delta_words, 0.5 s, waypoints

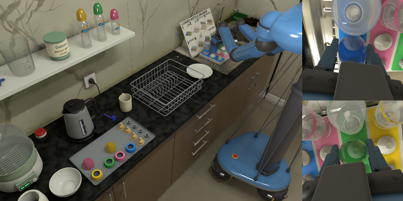R 606 1070 1953, -35 88 32, 69 1 73, 56. L 498 1074 1834, -12 98 16, 80 0 59, 56. Base. Camera 1152, -1 66 75, 100 1 0

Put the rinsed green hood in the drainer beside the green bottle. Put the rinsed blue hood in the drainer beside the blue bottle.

R right 1 down 10 tipaway 0 close 12 L down 10 tipaway 0 close 12 B500500500
